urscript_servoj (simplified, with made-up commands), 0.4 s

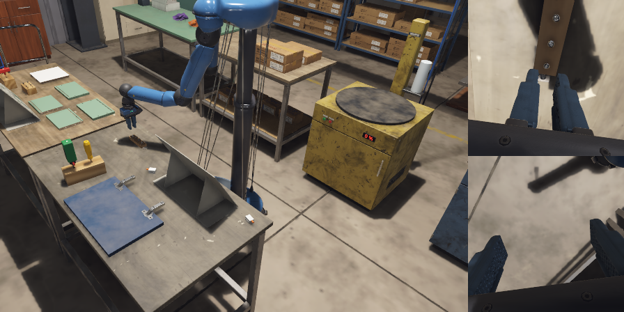R joints 74 4 100 0 -104 -74, 185 -581 116, 0 0 -100, 0 100 0, 94. L joints -12 16 80 0 -96 -34, 522 121 90, -1 0 -100, 72 70 0, 19. Torso joints 845. Base. Camera -23 1864 1166, -2 -81 -59, -100 0 4
right: servoj([1.2917, 0.0708, 1.7393, -0.0003, -1.8105, -1.2915])
right: rq_move(0)
left: servoj([-0.2122, 0.2747, 1.3909, -0.0001, -1.6723, -0.5888])
left: rq_move(203)
set_torso([0.845])
set_base([0.000, 0.000, 0.0000])

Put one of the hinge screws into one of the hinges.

right: servoj([1.2914, 0.0703, 1.7406, -0.0003, -1.8110, -1.2913])
left: servoj([-0.2122, 0.2777, 1.3600, 0.0014, -1.6433, -0.5878])
set_base([0.000, 0.000, -0.0001])
